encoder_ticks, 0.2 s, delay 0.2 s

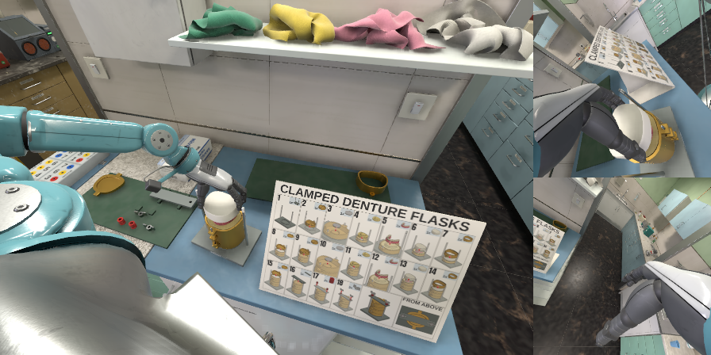R joints 68 109 -16 111 111 -98 15, 251 -468 548, 0 0 -100, 100 1 0, 96, tips 15 -12 123, 21 106 124, 4 106 125. L joints 79 101 -103 119 107 -36 -47, 305 392 169, 0 0 -100, -67 75 0, 85, tips 15 5 125, 24 -94 126, 6 -96 125. Torso joints 490. Base. Head 40 44. Camera 85 53 641, 55 46 -70, 64 -77 0
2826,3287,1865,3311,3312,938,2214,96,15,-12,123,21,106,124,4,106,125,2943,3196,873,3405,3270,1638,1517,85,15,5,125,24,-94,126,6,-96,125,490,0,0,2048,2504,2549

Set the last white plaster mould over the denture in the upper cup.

2825,3287,1865,3311,3312,938,2214,96,15,-12,123,21,106,124,4,106,125,2932,3199,856,3413,3258,1687,1508,70,15,-14,128,23,-83,127,6,-87,125,490,0,0,2048,2504,2549
